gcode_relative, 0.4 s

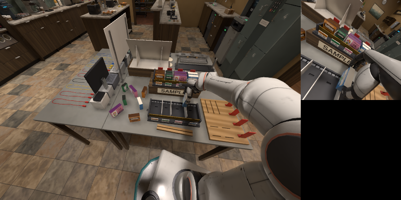R 576 142 144, -1 0 -100, 98 20 -1, 76, tips 21 16 177, 33 113 178, 9 113 178, -14 61 79, -31 59 72. Base. Camera 11 188 712, 58 26 -77, 41 -91 0

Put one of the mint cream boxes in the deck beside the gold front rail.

G91 G1 X-8.5 Y-11.4 Z2.0 A0.2 B-0.1 C13.1 S60.9
